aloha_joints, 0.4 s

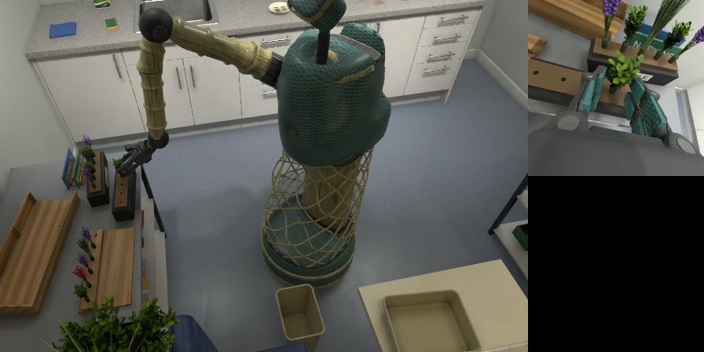R joints 130 19 -13 121 18 45 -6, 700 -530 140, 62 -47 -63, -60 -80 0, 42. Torso joints 679. Base. Camera 1156 790 1463, -47 -47 -74, -69 72 -2
[2.274, 0.339, -0.226, 2.107, 0.307, 0.787, -0.098, 0.37, 0.679, 0.000, 0.000, 0.000]

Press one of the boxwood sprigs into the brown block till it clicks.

[2.242, 0.352, -0.218, 2.077, 0.299, 0.763, -0.098, 0.29, 0.678, 0.000, 0.000, 0.000]
